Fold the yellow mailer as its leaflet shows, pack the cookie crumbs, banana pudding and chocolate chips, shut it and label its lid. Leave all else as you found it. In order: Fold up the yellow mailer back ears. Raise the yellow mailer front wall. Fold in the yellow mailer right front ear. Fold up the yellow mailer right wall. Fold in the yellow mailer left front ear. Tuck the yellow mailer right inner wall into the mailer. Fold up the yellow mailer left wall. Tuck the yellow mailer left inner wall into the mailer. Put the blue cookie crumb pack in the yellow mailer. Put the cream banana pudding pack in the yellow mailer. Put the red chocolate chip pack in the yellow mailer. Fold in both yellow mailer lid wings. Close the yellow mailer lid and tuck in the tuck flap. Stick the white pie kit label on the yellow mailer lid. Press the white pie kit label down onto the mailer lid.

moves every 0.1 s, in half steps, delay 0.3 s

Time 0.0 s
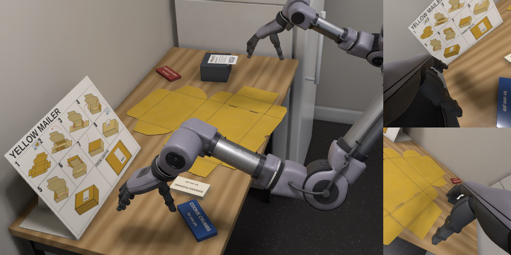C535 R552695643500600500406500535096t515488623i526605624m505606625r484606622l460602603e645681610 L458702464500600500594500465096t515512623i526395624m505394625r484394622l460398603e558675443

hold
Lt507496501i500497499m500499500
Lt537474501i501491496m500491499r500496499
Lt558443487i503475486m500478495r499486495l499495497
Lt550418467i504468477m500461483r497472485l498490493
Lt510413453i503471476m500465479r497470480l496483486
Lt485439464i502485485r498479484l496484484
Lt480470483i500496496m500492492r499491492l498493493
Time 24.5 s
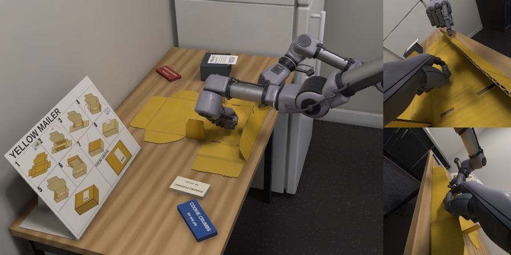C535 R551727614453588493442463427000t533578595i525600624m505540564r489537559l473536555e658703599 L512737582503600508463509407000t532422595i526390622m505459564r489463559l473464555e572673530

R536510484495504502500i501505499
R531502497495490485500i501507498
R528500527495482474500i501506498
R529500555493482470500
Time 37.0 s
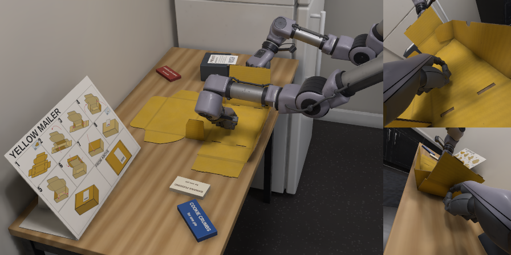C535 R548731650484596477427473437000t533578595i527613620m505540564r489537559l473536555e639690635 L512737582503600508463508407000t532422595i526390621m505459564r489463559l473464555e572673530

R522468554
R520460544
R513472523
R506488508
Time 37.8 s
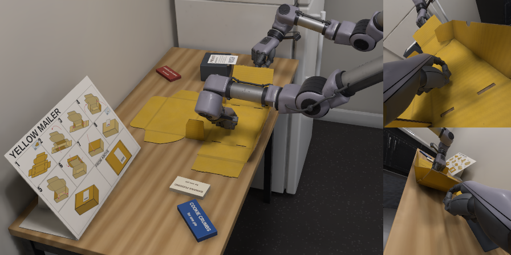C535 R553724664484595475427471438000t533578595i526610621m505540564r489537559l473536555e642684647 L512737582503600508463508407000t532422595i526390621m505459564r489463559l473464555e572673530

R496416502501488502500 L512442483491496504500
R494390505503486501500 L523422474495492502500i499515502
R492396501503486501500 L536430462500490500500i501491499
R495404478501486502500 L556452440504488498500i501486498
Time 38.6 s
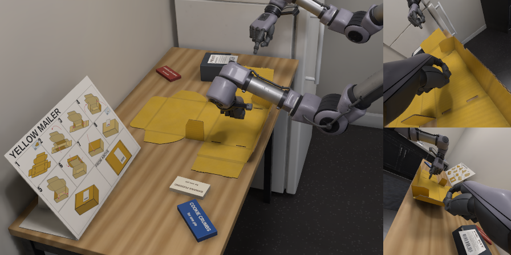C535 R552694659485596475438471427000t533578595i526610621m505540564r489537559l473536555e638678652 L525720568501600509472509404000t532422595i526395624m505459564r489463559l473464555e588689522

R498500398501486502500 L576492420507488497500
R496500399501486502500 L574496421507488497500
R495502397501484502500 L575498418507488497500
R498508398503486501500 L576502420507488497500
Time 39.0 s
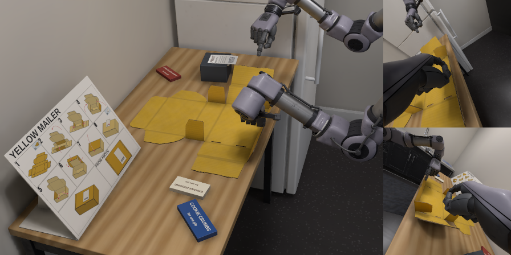C535 R551692640486596475446472421000t533578595i526610621m505540564r489537559l473536555e635685641 L539718554501599514480514403000t532422595i526390622m505459564r489463559l473464555e603699505

R497518401503486501500 L576504420509488496500
R496546423501486502500 L575506422510488498500
R494568448501486502500 L575506422510490498500
R497554475 L570506431511492495500
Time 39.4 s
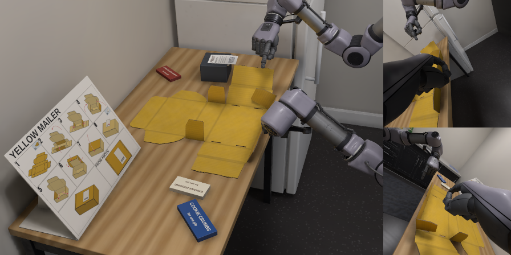C535 R551694619488596475454472415000t533578595i526610621m505540564r489537559l473536555e629691622 L554718538501598520489520403000t532422595i526390622m505459564r489463559l473464555e618701476

L559506441510494493500
L533504466509498496500
hold
hold
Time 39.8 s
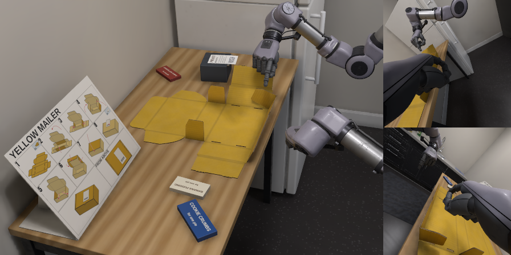C535 R550704612489596474460472413000t533578595i526610621m505540564r489537559l473536555e629693614 L568719523502597526496526404000t532422595i526390622m505459564r489463559l473464555e627683438

R501500502500498500500
hold
hold
hold
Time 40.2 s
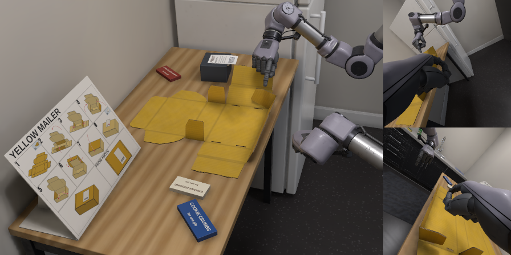C535 R550703612489596475461472412000t533578595i526610621m505540564r489537559l473536555e629693614 L570720522503596528496528404000t532422595i526390622m505459564r489463559l473464555e627678433

hold
R498500501
R496498502
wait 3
B502503497
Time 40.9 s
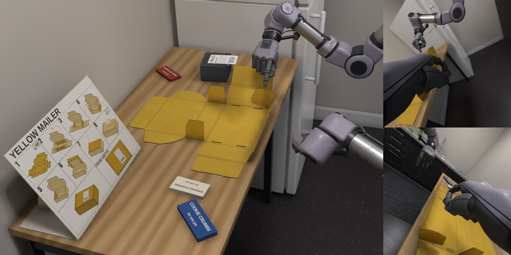C535 R550703612489596475461472412000t533578595i526610621m505540564r489537559l473536555e628692614 L570720522503596528496528404000t532422595i526390622m505459564r489463559l473464555e627678433

B509511487
B520522473
R493498499 B530532459
B537540449
B539542447
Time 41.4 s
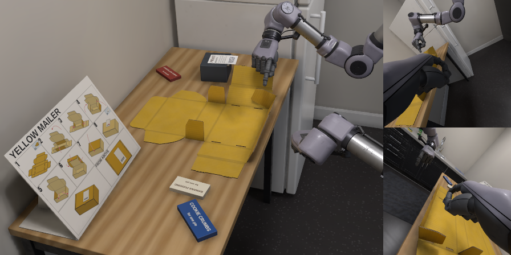C535 R548703614488596475457472414000t533578595i526610621m505540564r489537559l473536555e626692613 L565720522504596528492528404000t532422595i526390622m505459564r489463559l473464555e618678432

B538541449
B532535457
B522524469
B510511484
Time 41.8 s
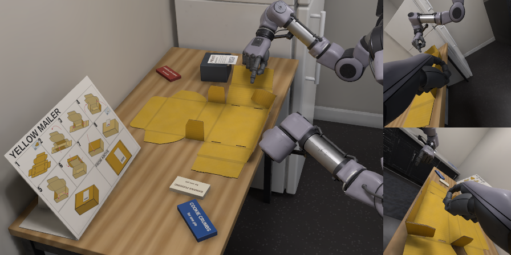C535 R538703620484596477445472421000t533578595i526610621m505540564r489537559l473536555e616692607 L541720527508596527478528407000t532422595i526390622m505459564r489463559l473464555e581678429

hold
hold
hold
hold
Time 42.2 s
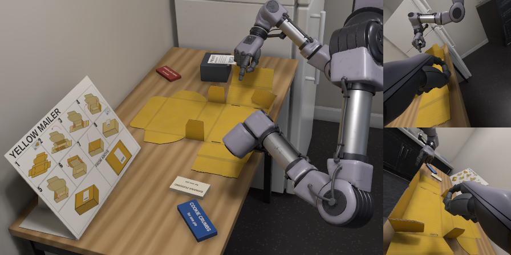C535 R534703623483596478441472425000t533578595i526610621m505540564r489537559l473536555e612692606 L532719530509596527473528408000t532422595i526390622m505459564r489463559l473464555e566678430

R500500500
hold
hold
R490528492507490497500 L500542496497498503500
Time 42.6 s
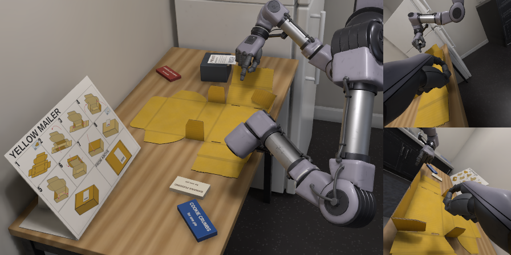C535 R535703623483596478441472424000t533578595i526610621m505540564r489537559l473536555e612692606 L533720530509596527473528408000t532422595i526390622m505459564r489463559l473464555e567678430

R480556480515478493500 L499576492495496504500
R477570473516472493500 L501560493
R474572472516472493500 L498524496
R474568477516472493500
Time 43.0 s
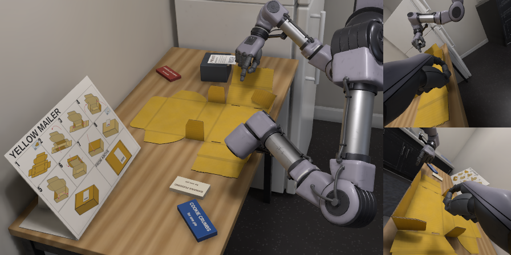C535 R533709621487597481446477419000t533578595i526610621m505540564r489537559l473536555e608691602 L533727529508596526474527407000t532422595i526390622m505459564r489463559l473464555e573683434

R478566481517474490500
R483570488514480492500
R489574490511486495500
R496560495505492498500
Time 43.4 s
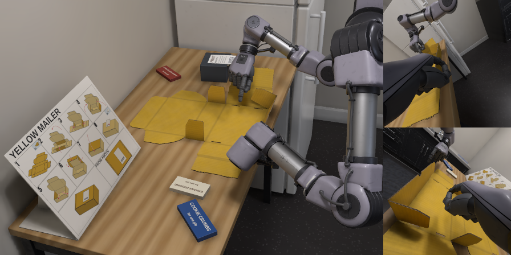C535 R529724617495599491462490408000t533578595i526610621m505540564r489537559l473536555e598687595 L533731529507597525474526407000t532422595i526390622m505459564r489463559l473464555e575685436

R499540498
R501528502
R500522500
R501520497i500498501
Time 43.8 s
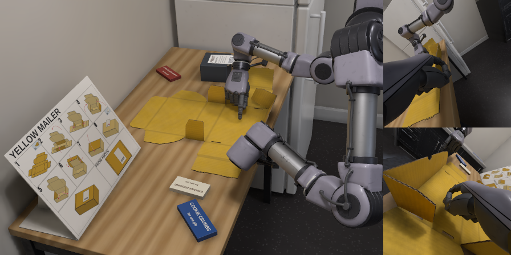C535 R527736615499600495469495405000t533578595i526610621m505540564r489537559l473536555e595685595 L533730528507597525474526407000t532422595i526390622m505459564r489463559l473464555e575685436

hold
hold
hold
Ri499495502
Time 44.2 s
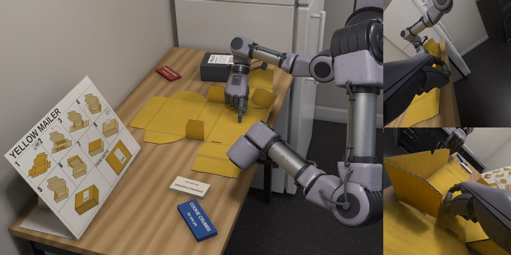C535 R527738616498600493469492405000t533578595i527614619m505540564r489537559l473536555e595685596 L533730529507597525474526407000t532422595i526390622m505459564r489463559l473464555e575685436

hold
Ri499494503 L502498495
L501498493
Ri499493503
Ri499491504
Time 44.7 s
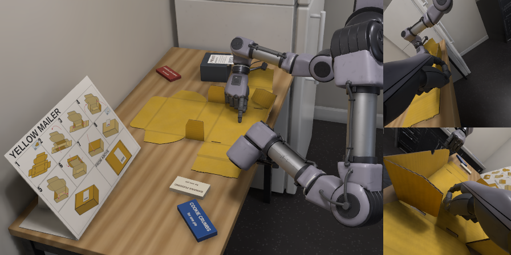C535 R527738616498600492470492405000t533578595i527614619m505540564r489537559l473536555e595685596 L533730529507597525474526407000t532422595i526390622m505459564r489463559l473464555e575684436

R502514495i499491504
Ri499490504
L501506497
Ri499490503 L501516497
Ri499490503 L486512498
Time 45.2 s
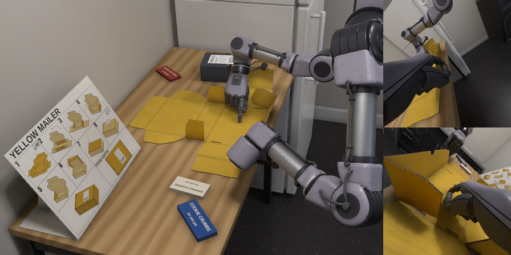C535 R527737616498600491470491405000t533578595i527613621m505540564r489537559l473536555e595685596 L533730528507597525474526407000t532422595i526390622m505459564r489463559l473464555e575684435

L457492497
Ri499489504 L434478504
Ri499488504 L426476516
L433484530
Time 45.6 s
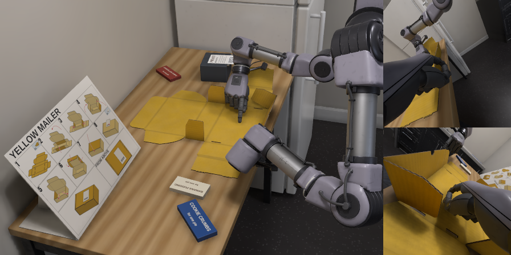C535 R527737616498600491469491405000t533578595i527613620m505540564r489537559l473536555e595685596 L527731528507597525474526407000t532422595i526390622m505459564r489463559l473464555e572684436

Ri499488504 L440492542
Ri499487504 L450496555
L464496567i500499499
L488496571
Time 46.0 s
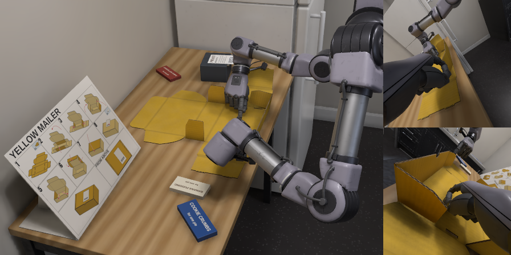C535 R527737616498600491470491405000t533578595i527612620m505540564r489537559l473536555e595685596 L513728535507597525474526407000t532422595i526391622m505459564r489463559l473464555e562689446

Ri499487505 L512492571
Ri499486505 L533492564
L551492556
Ri499487504 L565496541
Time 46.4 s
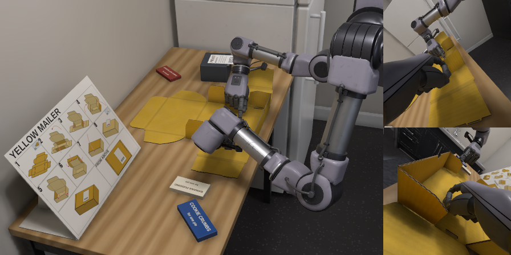C535 R527737615498600491470491405000t533578595i527612621m505540564r489537559l473536555e595685596 L512727550507596525474526407000t532422595i526391621m505459564r489463559l473464555e563699468

L573502526
Ri499487504 L559506513
Ri499486504 L530504504
Li500499500
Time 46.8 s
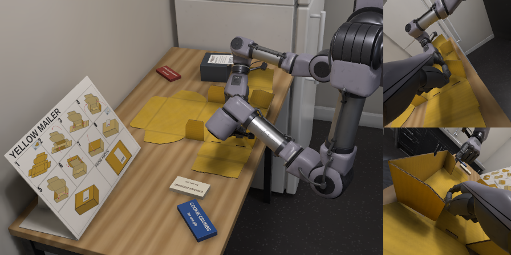C535 R527737615498600491470491405000t533578595i527611621m505540564r489537559l473536555e595685596 L524726558507597525474526407000t532422595i526391621m505459564r489463559l473464555e578703483

hold
Ri499485504 Li500499500
hold
L502500499
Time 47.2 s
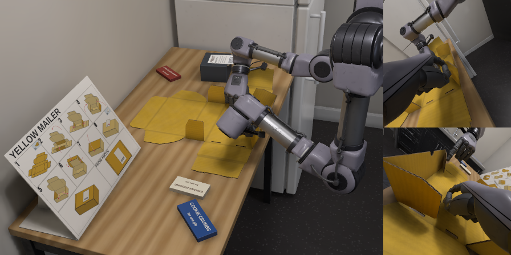C535 R527737615498600491470491405000t533578595i527611621m505540564r489537559l473536555e595685596 L527727559507597525474526407000t532422595i526390621m505459564r489463559l473464555e583703485

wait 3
Ri498485504
hold
hold
Ri498484505
hold
L503502501
hold
L503502501i500501500
hold
hold
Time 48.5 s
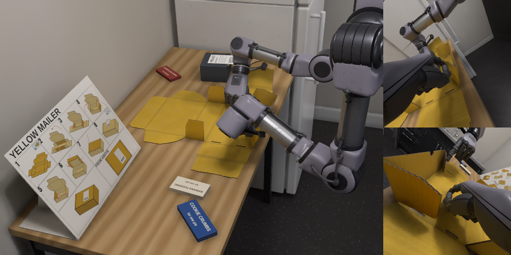C535 R527737615498600491470491405000t533578595i527611621m505540564r489537559l473536555e595685596 L528727559507597525474526407000t532422595i527389621m505459564r489463559l473464555e583703486

Ri498483504
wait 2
L497500497
L474494492i500500501
L452488482
L443482466
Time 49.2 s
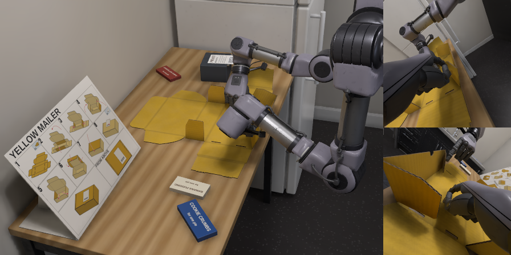C535 R527737615497600491470490405000t533578595i526610621m505540564r489537559l473536555e595685596 L528727559507597525474526407000t532422595i526390621m505459564r489463559l473464555e583703486

L454478453
L472470447i500500499
L487462447
Ri498483505 L503452457
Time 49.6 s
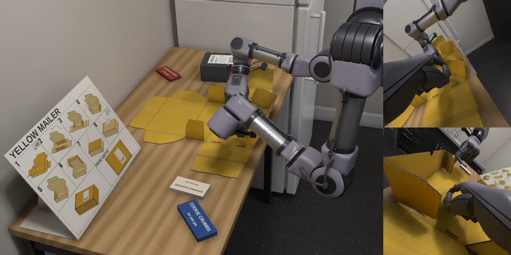C535 R527737615497600491470490405000t533578595i526610621m505540564r489537559l473536555e595685596 L517723553507597525474526407000t532422595i526390622m505459564r489463559l473464555e569701474

L508446474
L482464513500502489500
L450484549497504479500
L428494570497504475500
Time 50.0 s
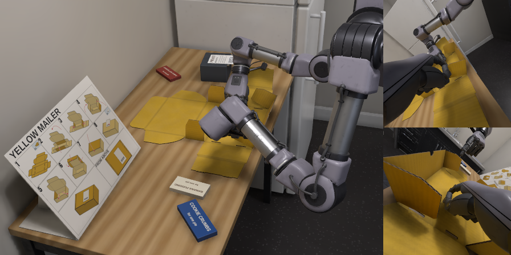C535 R527737615497600491470490405000t533578595i526610621m505540564r489537559l473536555e595685596 L516715544507597525474526407000t532422595i526390621m505459564r489463559l473464555e561694457

L429496571497506475500
L429496567497506475500
L428494570497504475500
L432496568496504477500
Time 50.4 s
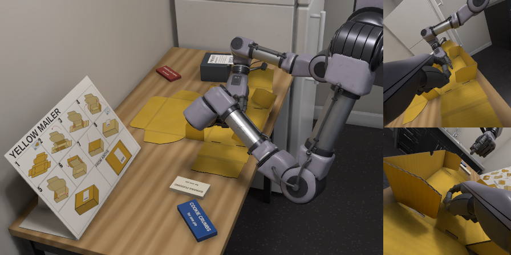C535 R527737615498600491470491405000t533578595i526611621m505540564r489537559l473536555e595685596 L506711554521595523476528407000t532422595i526390621m505459564r489463559l473464555e548696479

L435498565497504479500
L439498558498504481500
Ri498483504 L448498550497502484500
L471500528498502490500
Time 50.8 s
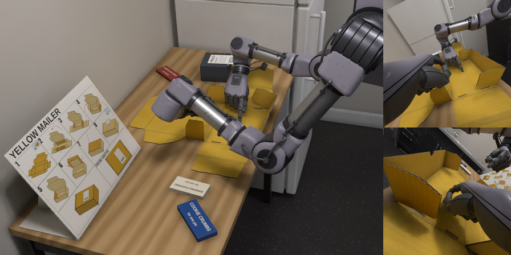C535 R527737615497600491470491405000t533578595i526610621m505540564r489537559l473536555e595685596 L492710569539590520477531408000t532422595i526390621m505459564r489463559l473464555e533687501

L492502510498500496500
L501504497
hold
hold
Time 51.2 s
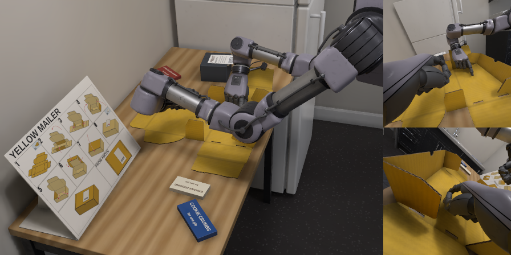C535 R527737615497600491470491405000t533578595i526610621m505540564r489537559l473536555e595685596 L484709577549585518478532408000t532422595i526390621m505459564r489463559l473464555e524677512

hold
Lt500502502
Lt499515515i500501501m500503511r500502505l500501501
Lt494546531i500503503m500490541r501501527l501505513
Lt488573528i499507504m500459557r499479554l499494540
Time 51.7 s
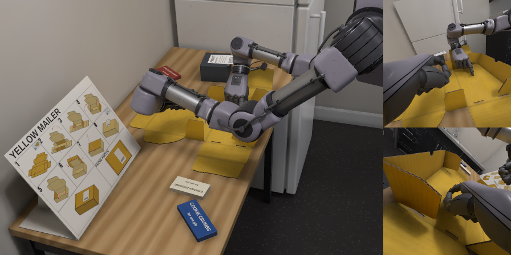C535 R527737615497600491470490405000t533578595i526610621m505540564r489537559l473536555e595685596 L484710577548586518479532408000t532423596i526390621m505460564r489463559l473464555e525677511

Lt486566514i500504502m500435546r496444555l493460552
Lt488546499m500445520r495432533l486431532
Lt493524495l489446509
Lm500490499l494471494
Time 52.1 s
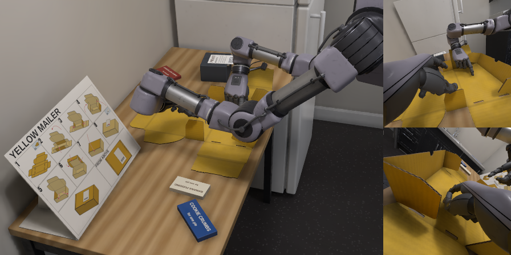C535 R527737615497600491470490405000t533578595i526610621m505540564r489537559l473536555e595685596 L484710577548586518479532408064t522488628i526395625m505424623r488444614l473457597e525678511

Lr499493499l498491496
Ll499495497
Lm500499500
hold
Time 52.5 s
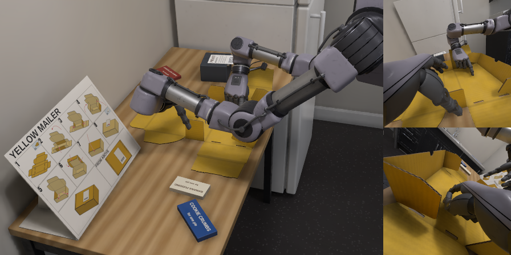C535 R527737615497600491470490405000t533578595i526610621m505540564r489537559l473536555e595685596 L484710577548586518479532408096t515512623i526394624m505394625r484395622l461400604e525678511

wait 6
L500504500t500494502i500505502m500501500r500501500l501502501
L500506500t500491502i499509502m500504500r500504500l501505502
L500506500i499508501m500505500r500504500l501505502
Ri498484505 L500506500t500495500m500505500r500504499l501505502
L500508500t500497499i500502499m500505500r500503499l501505501
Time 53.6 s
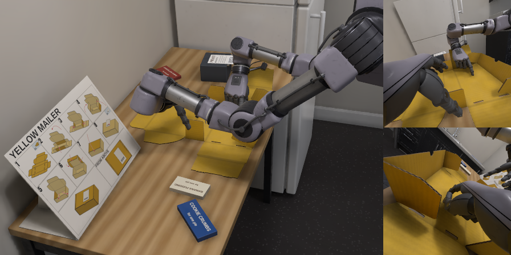C535 R527737615497600491470490405000t533578595i526610621m505540564r489537559l473536555e595685596 L484710577548586518479532408096t515510624i526397625m505394625r484395622l461403606e525677512

L500508500t500497500i500504500m500505500r500504500l501504501
L499508498t500496500i500505500m500505500r501506500l501504500
L499506498t499495500i500505500m500505500l500501499
L499506498i500504500m500505500r500505500l500499499
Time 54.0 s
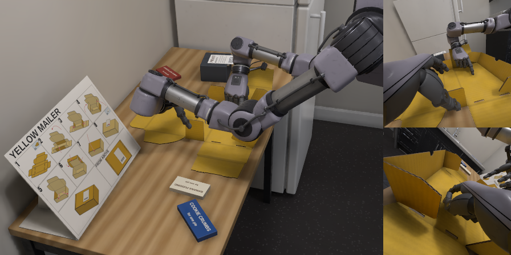C535 R527737615497600491470491405000t533578595i526610621m505540564r489537559l473536555e595685596 L483711577548586518479532408084t516502624i525405625m505401625r484400621l464414610e524677512

Ri499484504 L499508498t500496500i500505500m500505500r500505500l499497498
L500508500t500496500i500505500m500505500r500505500l499496498
L500506500t500496500i500505500m500505500r500505500l499496498
L498506501t500496500i500505500m500505500r500505500l498493498
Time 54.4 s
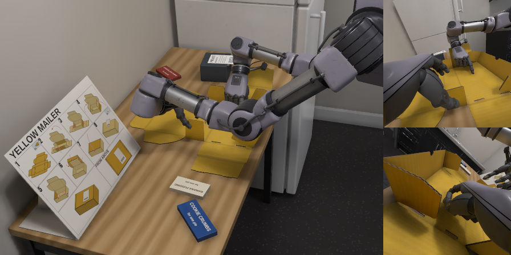C535 R527737615497600491470491405000t533578595i526610622m505540564r489537559l473536555e595685596 L483713577548586518479532408072t515496624i524411626m505408625r485408622l465420611e524677512

L497508499t500496500i500505500m500505500r500505500l498492498
L500506500t500496500i500505500m500505500r500505500
L500510500t500496500i500505500m500505500r500505500
L502524499t500496500i500505500m500505500r500505500
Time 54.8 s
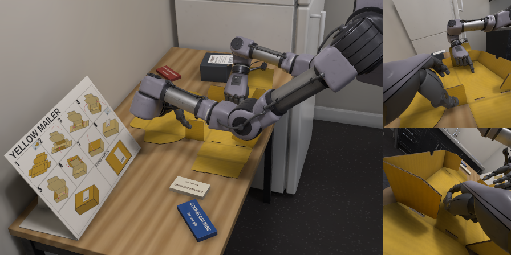C535 R527737615497600491470491405000t533578595i526610621m505540564r489537559l473536555e595685596 L483714578548586518479532408060t515491625i524418625m505414625r486414622l464416611e524676513

L501538497t500496500i500505500m500505500r500505500
L502546499t500496500i500505500m500505500r500505500
L500544500t500496500i500505500m500505500r500505500
L502530499t500496500i499505500m500505500r500505500
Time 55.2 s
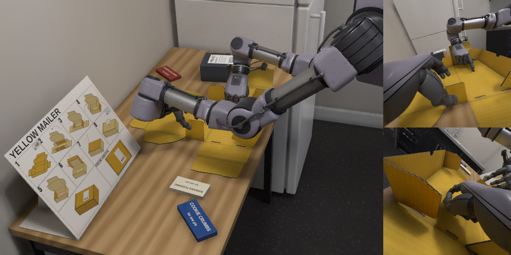C535 R527737615497600491470491405000t533578595i526610621m505540564r489537559l473536555e595685596 L483718578548586518479532408051t515487625i523423625m505420625r486419622l463412609e523676514

Lt500496500i500505500m500505500r500505500
Ri498483504 Lt500496500i499505500m500505500r500505500
Lt500496500i499505500m500505500r500505500
Lt500496500i499506500m500505500r500505500
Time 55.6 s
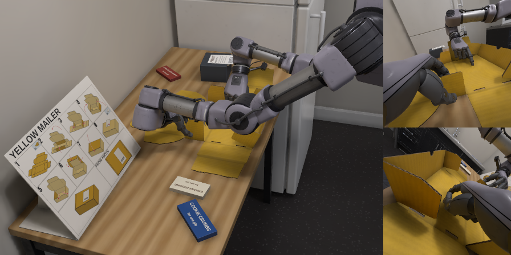C535 R527737615497600491470491405000t533578595i526610621m505540564r489537559l473536555e595685596 L483725578548586518479532408040t515483625i523429626m505426625r487426622l463412609e523674515

Lt500496500i499506500m500505500r500505500
Lt500496500i499506500m500505500r500505500
Lt500495500i499506500m500505500r500505500
Lt500495500i499506500m500505500r500505500
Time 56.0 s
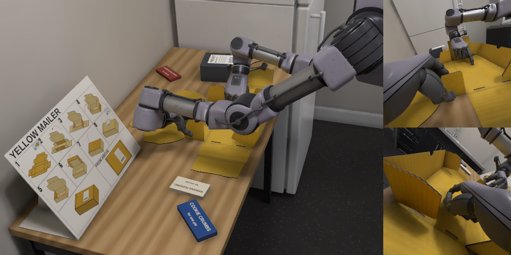C535 R527737615497600491470490405000t533578595i526610621m505540564r489537559l473536555e595685596 L483725578548586518479532408027t515477625i522437626m505433625r487433622l463412609e523674515

Lt500495500i499506500m500505500r500505500
Lt500495500i499507500m500506500r500505500
Lt500495500m500506500r500505500
Lt500495500m500506500r500505500
